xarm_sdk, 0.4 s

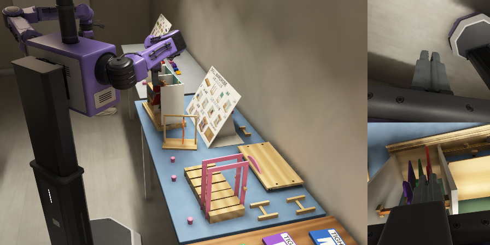R 543 -3 227, 0 0 -100, 57 82 -1, 4. L 444 370 348, 0 0 -100, -50 -87 0, 4. Base. Camera -804 -1130 962, 72 50 -49, 58 -82 1
right.set_servo_cartesian([542.8, -2.5, 226.5, -179.7, -0.1, 145.0])
right.set_gripper_position(38)
left.set_servo_cartesian([443.5, 370.5, 347.8, 179.9, -0.1, -29.8])
left.set_gripper_position(40)
base.move(0.0, 0.0, 0.0)

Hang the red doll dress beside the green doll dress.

right.set_servo_cartesian([558.6, -14.8, 225.3, -179.8, 1.2, 145.5])
right.set_gripper_position(2)
left.set_servo_cartesian([443.5, 370.4, 347.9, 180.0, -0.1, -29.8])
left.set_gripper_position(65)
